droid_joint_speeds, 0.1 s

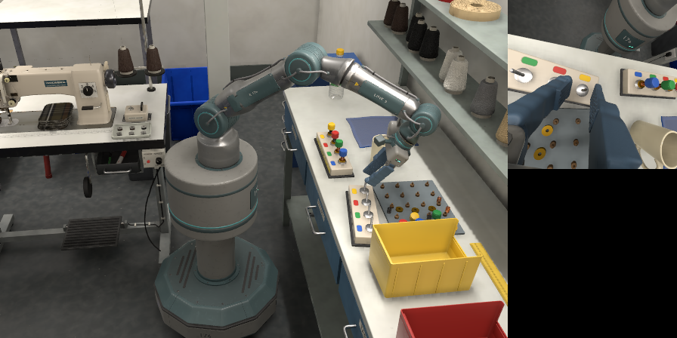R joints 21 46 64 -3 101 -24, 547 -210 108, -51 13 -85, -2 99 17, 34. Torso joints 14. Camera 357 -1580 1025, -10 82 -56, 99 12 0

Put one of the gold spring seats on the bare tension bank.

[0.22, 0.04, -0.04, 0.54, -0.13, 0.80, 0.62, 0.000]
